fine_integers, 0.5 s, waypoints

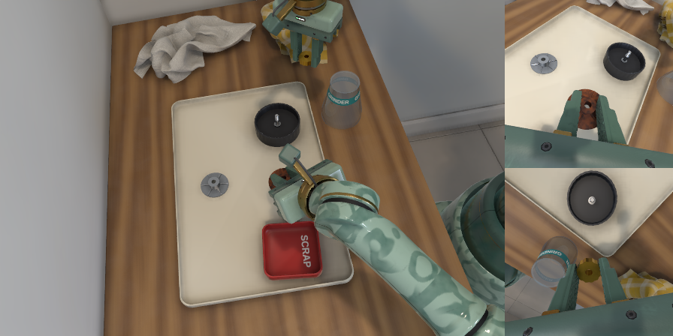R 508 -165 152, 0 0 -100, 90 -44 0, 28. L 544 63 89, 44 -64 -63, -82 -57 0, 21. Base. Camera 507 468 766, 12 -52 -84, -99 -7 -9
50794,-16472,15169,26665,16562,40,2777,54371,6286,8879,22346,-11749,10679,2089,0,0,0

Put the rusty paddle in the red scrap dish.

50785,-16481,15187,26659,16558,38,0,53080,15811,7167,23563,-10145,11252,0,-8,5,1
